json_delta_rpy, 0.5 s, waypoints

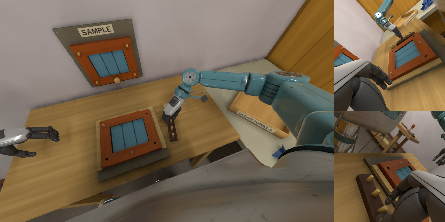R 393 -140 899, -2 6 -100, -35 94 6, 13, tips 15 27 124, 15 66 126, 6 44 74. L 393 339 988, 5 -14 -99, -35 92 -14, 66, tips 15 -6 125, 21 -87 125, 4 -87 125. Base. Camera 119 -24 1403, 54 -19 -82, -33 -94 0

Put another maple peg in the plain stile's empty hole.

{"right": {"position": {"x": -0.7, "y": 0.3, "z": -0.2}, "rotation": {"roll": 0.0, "pitch": -0.1, "yaw": -0.1}, "grip": 0.03, "thumb": {"thumb_x": 0.0, "thumb_y": 5.2, "thumb_z": 0.0}, "index": {"index_x": 1.1, "index_y": -8.8, "index_z": 0.1}, "middle": {"middle_x": -0.4, "middle_y": 0.3, "middle_z": -0.7}}, "left": {"grip": 0.68, "thumb": {"thumb_x": 0.0, "thumb_y": -0.3, "thumb_z": 0.0}, "index": {"index_x": -0.1, "index_y": -0.6, "index_z": -0.2}, "middle": {"middle_x": -0.7, "middle_y": 0.1, "middle_z": 0.3}}, "base": {"forward": -0.2, "left": 0.2, "turn_left": 0.0}}
